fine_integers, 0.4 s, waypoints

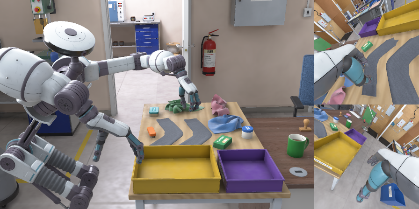R 458 -608 224, 0 0 -100, 100 0 0, 119, tips 21 -14 152, 30 130 154, 6 130 155. L 745 69 120, 0 1 -100, -66 75 0, 33, tips 22 -31 153, 30 -83 154, 6 -85 154. Base. Camera 621 -1490 757, -3 93 -37, 100 2 -3
45766,-60835,22409,22216,22206,33,11900,2126,-1359,15190,2995,12959,15360,574,13026,15451,74531,6941,11981,-11036,29362,71,3310,2181,-3060,15261,2971,-8311,15422,598,-8508,15415,0,0,0

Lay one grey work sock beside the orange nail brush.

45793,-60829,22422,22214,22205,18,11900,2124,-1353,15192,2996,12954,15362,572,13023,15453,77516,13641,8535,-4837,31028,0,3531,2175,-2964,15280,2971,-8521,15436,597,-8626,15426,4,4,2
